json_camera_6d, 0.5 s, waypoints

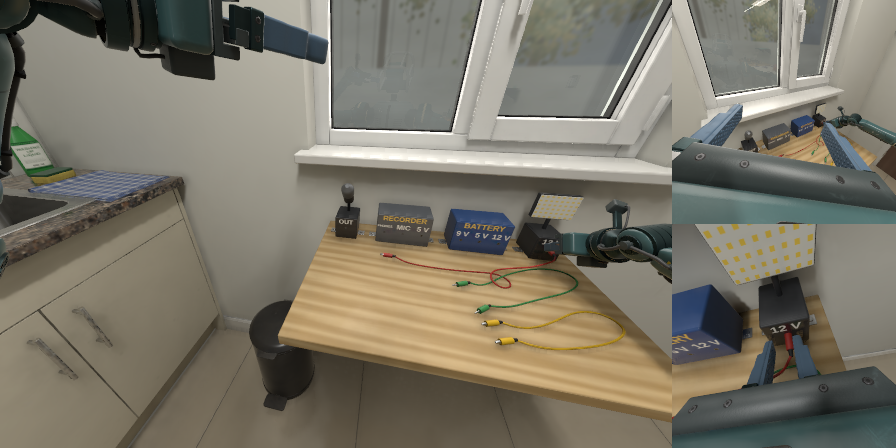R 573 63 610, 14 14 98, 98 10 -16, 26. L -62 -200 260, 70 -26 67, 69 51 -52, 110. Base. Camera 425, 0 -87 -50
{"right": {"position": [0.573, 0.063, 0.610], "rotation": [0.120, -0.984, 0.128, 0.983, 0.099, -0.156], "gripper": 0.026}, "left": {"position": [-0.062, -0.200, 0.260], "rotation": [0.206, -0.822, -0.531, 0.689, 0.507, -0.518], "gripper": 0.110}, "base": [0.000, 0.000, 0.000]}

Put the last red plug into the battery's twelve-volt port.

{"right": {"position": [0.402, 0.054, 0.619], "rotation": [-0.235, -0.964, 0.127, 0.930, -0.185, 0.319], "gripper": 0.026}, "left": {"position": [-0.062, -0.200, 0.260], "rotation": [0.207, -0.822, -0.530, 0.689, 0.507, -0.518], "gripper": 0.110}, "base": [0.000, 0.000, 0.000]}
